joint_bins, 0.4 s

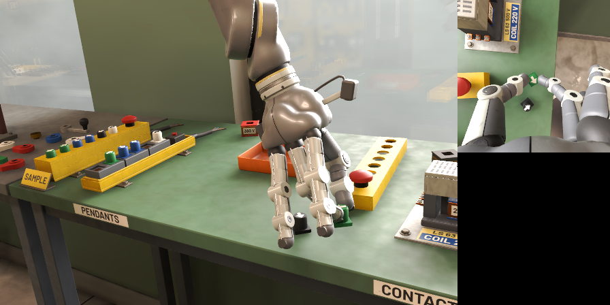R joints 9 52 -9 110 106 -20 45, 563 -266 63, 13 -45 -88, -92 -38 5, 15, tips 0 -21 175, 30 111 168, 0 18 177, -30 111 168. Torso joints 924. Base. Camera 97 -714 371, 51 79 -32, 82 -57 -10

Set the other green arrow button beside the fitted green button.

96 107 128 161 91 129 165 1 128 128 128 128 123 131 128 127 128 128 120 133 128 128 128 128
